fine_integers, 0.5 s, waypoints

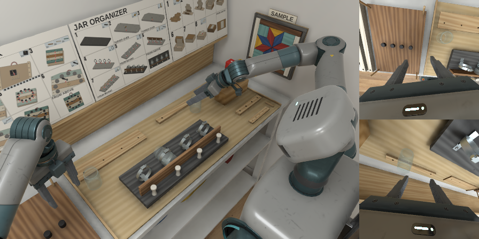R 648 -300 137, 65 25 -72, -35 94 1, 74. L 564 355 185, 0 0 -100, 26 -97 0, 77. Base. Camera 13 413 887, 52 -51 -68, -70 -71 0
64831,-29960,13740,-4236,23410,1848,7415,56380,35504,18528,31133,4092,49,7673,0,0,0

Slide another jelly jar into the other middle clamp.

66454,-36196,13123,-4514,20586,2577,7415,56411,35455,18516,31146,4094,48,7673,1,-2,-4
